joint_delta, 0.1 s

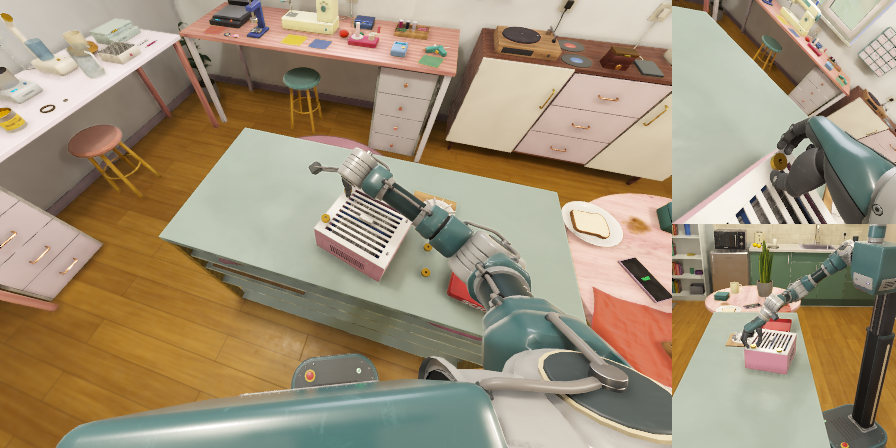R joints 42 27 -52 90 17 -75 56, 621 -92 134, 1 2 -100, 99 -16 1, 31, tips 15 24 124, 24 70 125, 6 70 125, -10 40 66, -21 40 59. Torso joints 822. Base. Head -5 58. Camera 122 -10 728, 53 -4 -85, -9 -100 0

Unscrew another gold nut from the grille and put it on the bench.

R498408527444376329706501t500500500i500500500m500500500r500500500l501499501 B500500500 E501499
